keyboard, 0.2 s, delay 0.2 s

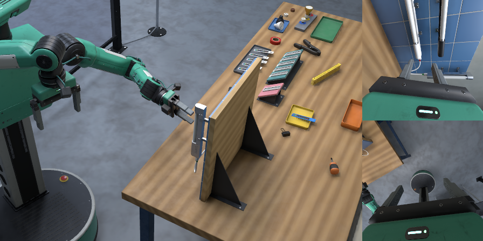R -305 842 975, 0 100 0, -72 0 -69, 110. L 91 1139 1342, 77 13 -63, -7 -96 -29, 50. Base. Camera 1324, 3 65 76, 100 -5 0

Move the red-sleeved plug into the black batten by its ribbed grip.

L> d6 f12 s28 k6 q6 j1
